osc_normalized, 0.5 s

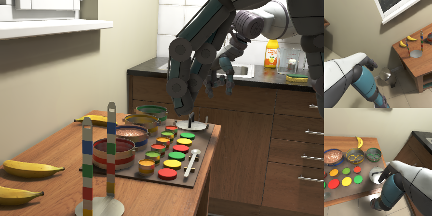R 479 -427 169, -9 38 -92, 70 -63 -33, 40, tips 22 16 153, 21 99 154, 8 54 92. L 502 499 364, 0 0 -100, -100 0 0, 119, tips 22 14 152, 30 -130 154, 6 -130 154. Base. Camera 564 862 447, 9 -96 -26, -99 -10 5

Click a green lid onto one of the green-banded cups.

[0.226, 0.198, 0.007, -0.136, 0.040, -0.074, 0.33, 0.000, 0.000, 0.000, 0.000, 0.000, 0.000, 0.000, 0.000, 0.000, 0.000, 0.000, 0.000, 0.000, 0.000, 0.000, -1.00, 0.000, 0.000, 0.000, 0.000, 0.000, 0.000, 0.000, 0.000, 0.000, 0.000, 0.000, 0.000]
